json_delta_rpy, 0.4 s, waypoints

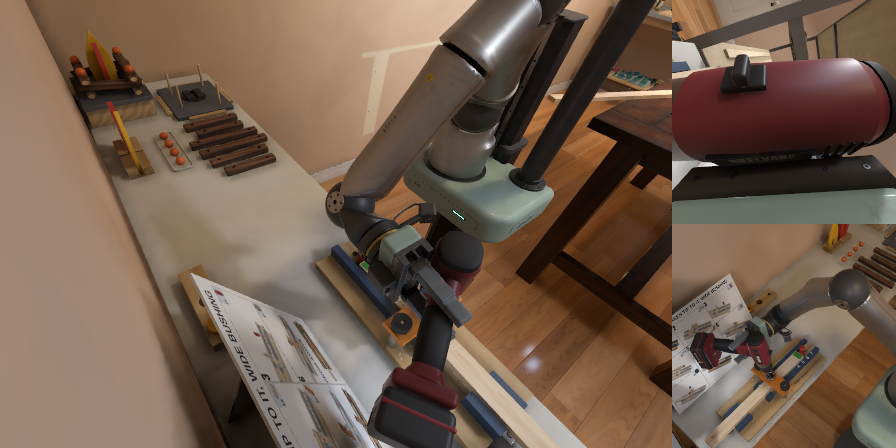R 513 323 222, 8 99 -7, 16 6 99, 60. Base. Camera 767 381 588, -46 -52 -71, -80 60 8

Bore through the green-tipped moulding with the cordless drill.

{"arm": {"position": {"x": -6.4, "y": -44.9, "z": 13.3}, "rotation": {"roll": 3.1, "pitch": -7.4, "yaw": -27.3}, "grip": 0.45}}
